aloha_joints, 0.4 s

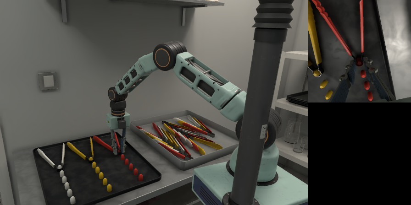R joints -32 56 -7 74 7 50 15, 567 285 36, 0 0 -100, 15 -99 0, 25. Torso joints 425. Base. Camera -447 525 614, 88 -36 -31, -37 -93 3
[-0.557, 0.975, -0.115, 1.296, 0.122, 0.874, 0.262, 0.18, 0.425, 0.000, 0.000, 0.000]

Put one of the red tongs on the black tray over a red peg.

[-0.556, 0.979, -0.114, 1.299, 0.123, 0.862, 0.261, 0.01, 0.425, 0.000, 0.000, 0.000]
